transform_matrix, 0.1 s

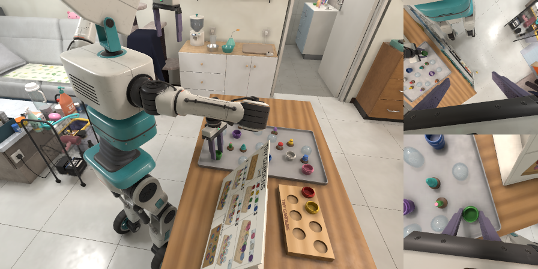R 299 -319 31, 0 -14 -99, -100 -3 1, 48. L 432 89 468, 0 0 -100, 0 100 0, 128. Base. Camera -345 -760 781, 60 50 -63, 64 -77 0
right matrix: 0.032 -0.999 -0.001 0.299 -0.990 -0.031 -0.139 -0.319 0.139 0.005 -0.990 0.031; gripper: 0.048
left matrix: -1.000 -0.001 0.000 0.432 -0.001 1.000 0.000 0.089 0.000 0.000 -1.000 0.468; gripper: 0.128
base: 0.000 0.000 0.000

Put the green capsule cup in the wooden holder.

right matrix: 0.032 -1.000 -0.001 0.299 -0.990 -0.031 -0.139 -0.319 0.139 0.005 -0.990 0.039; gripper: 0.036
base: 0.000 0.000 -0.001
